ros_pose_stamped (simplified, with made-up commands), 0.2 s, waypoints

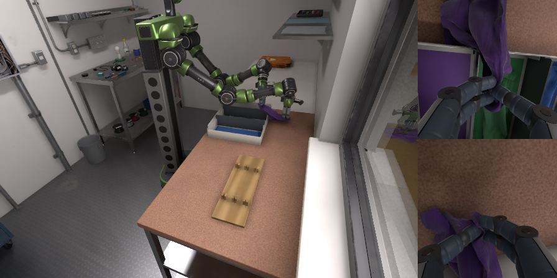R 746 -197 70, -1 -2 -100, -34 -94 2, 0, tips 0 -16 143, 12 -3 143, -12 0 145. L 596 -127 133, 3 -17 -98, -22 -96 16, 0, tips 0 14 142, 12 3 144, -12 3 143. Base. Camera 466 -1457 768, -14 81 -57, 99 13 -6
right_pose: {position: {x: 0.7462, y: -0.1971, z: 0.0700}, orientation: {x: 0.985, y: -0.175, z: 0.000, w: 0.012}}
right_gripper: {position: 0.0000}
right_thumb: {thumb_x: 0.0000, thumb_y: -0.0163, thumb_z: 0.1428}
right_index: {index_x: 0.0115, index_y: -0.0026, index_z: 0.1435}
right_middle: {middle_x: -0.0115, middle_y: -0.0003, middle_z: 0.1447}
left_pose: {position: {x: 0.5963, y: -0.1267, z: 0.1326}, orientation: {x: 0.990, y: -0.108, z: 0.026, w: 0.084}}
left_gripper: {position: 0.0000}
left_thumb: {thumb_x: 0.0000, thumb_y: 0.0139, thumb_z: 0.1424}
left_index: {index_x: 0.0115, index_y: 0.0028, index_z: 0.1441}
left_middle: {middle_x: -0.0115, middle_y: 0.0027, middle_z: 0.1435}
base: {forward: 0.0000, left: 0.0000, turn_left: 0.000}

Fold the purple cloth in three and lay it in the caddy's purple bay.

right_pose: {position: {x: 0.7499, y: -0.1850, z: 0.1314}, orientation: {x: 0.986, y: -0.166, z: -0.001, w: 0.012}}
right_thumb: {thumb_x: 0.0000, thumb_y: 0.0095, thumb_z: 0.1295}
right_index: {index_x: 0.0115, index_y: -0.0210, index_z: 0.1322}
right_middle: {middle_x: -0.0115, middle_y: -0.0208, middle_z: 0.1323}
left_pose: {position: {x: 0.5875, y: -0.1133, z: 0.1579}, orientation: {x: 0.987, y: -0.116, z: 0.076, w: 0.083}}
left_thumb: {thumb_x: 0.0000, thumb_y: -0.0114, thumb_z: 0.1278}
left_index: {index_x: 0.0115, index_y: 0.0228, index_z: 0.1316}
left_middle: {middle_x: -0.0115, middle_y: 0.0208, middle_z: 0.1319}
